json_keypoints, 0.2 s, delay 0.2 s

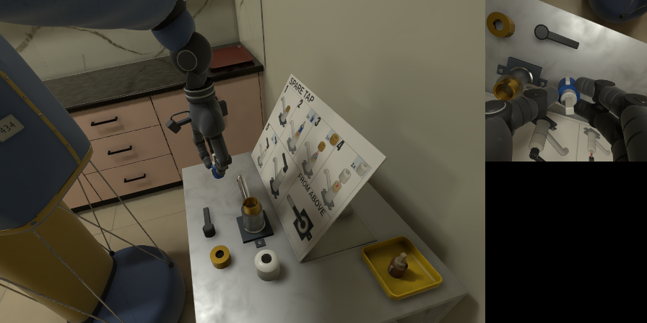R 650 -93 162, -1 0 -100, -50 86 0, 17, tips 0 -21 176, 15 20 178, -15 19 178. Base. Camera 768 -581 561, -8 77 -63, 99 1 -12
{"arm": {"points": [651.2, -92.3, 281.8, 659.3, -108.7, 161.8, 640.5, -76.3, 161.9], "thumb": [0.0, -20.5, 176.2], "index": [15.2, 19.8, 177.8], "middle": [-15.2, 19.2, 177.9]}, "base": [0.0, 0.0, 0.000]}

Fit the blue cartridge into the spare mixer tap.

{"arm": {"points": [711.7, -156.9, 287.3, 713.6, -169.1, 167.4, 708.8, -146.8, 167.2], "thumb": [0.0, -7.8, 171.4], "index": [15.2, 10.0, 174.7], "middle": [-15.2, 8.4, 174.1]}, "base": [0.0, 0.1, 0.000]}
